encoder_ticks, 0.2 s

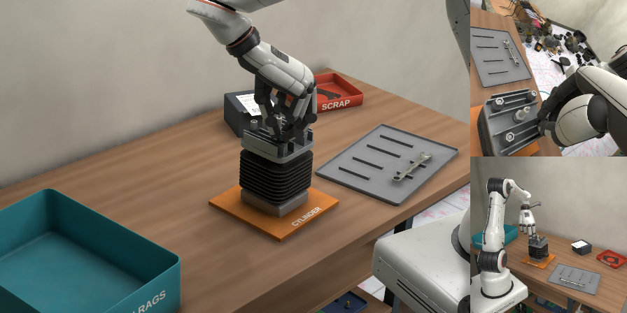R joints -36 21 94 -56 121 118, 459 204 206, 2 0 -100, -52 -86 -1, 1, tips 21 56 176, 33 77 178, 9 78 178, -14 61 80, -31 59 72. Torso joints 508. Base. Camera -661 964 904, 75 -44 -49, -49 -87 2
1634,2292,3122,1416,3428,3396,1,21,56,176,33,77,178,9,78,178,-14,61,80,-31,59,72,508,0,0,2048

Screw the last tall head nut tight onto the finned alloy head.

1704,2336,3064,1516,3502,3553,0,22,65,173,33,72,176,8,73,176,-14,61,79,-30,59,72,508,0,0,2048
